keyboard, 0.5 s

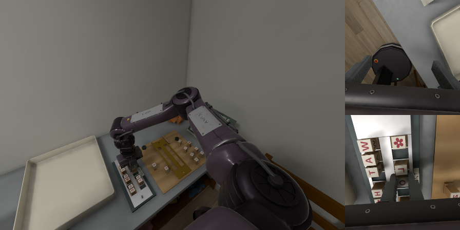R -205 624 399, 0 100 1, 80 0 60, 19. L -467 377 -32, 0 100 0, -1 0 100, 110. Base. Camera 668, 0 58 82, 100 0 0

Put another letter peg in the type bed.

R> f2 z11
